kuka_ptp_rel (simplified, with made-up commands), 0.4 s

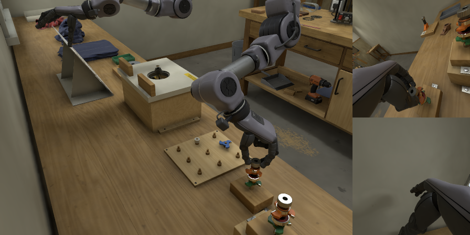R joints 19 -10 93 138 46 -136, 680 -173 1189, 58 -12 -80, 66 -50 56, 96, tips 15 -12 123, 26 105 124, 5 106 125, -16 106 122, -40 102 103. L joints 11 20 67 -7 -105 132, 352 527 976, 0 0 -100, 78 -62 0, 21, tips 15 -28 125, 22 -64 126, 5 -64 126, -11 -40 66, -27 -37 59. Torso joints 716. Base. Camera 795 921 1463, -40 -75 -53, -87 49 -3

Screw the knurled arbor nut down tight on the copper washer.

R: PTP_REL {A1 -0.05, A2 -0.02, A3 0.04, A4 -0.01, A5 0.00, A6 -0.01}
L: PTP_REL {A1 -6.37, A2 -0.39, A3 7.32, A4 -5.83, A5 7.38, A6 -14.29}
L: GRIP(3.9)
L: SET_thumb({thumb_x 1.2, thumb_y -13.5, thumb_z -3.8})
L: SET_index({index_x 0.6, index_y 4.1, index_z -1.6})
L: SET_middle({middle_x 0.0, middle_y 3.8, middle_z -2.6})
L: SET_ring({ring_x 0.0, ring_y 0.2, ring_z -3.0})
L: SET_little({little_x 0.4, little_y 0.3, little_z -2.5})
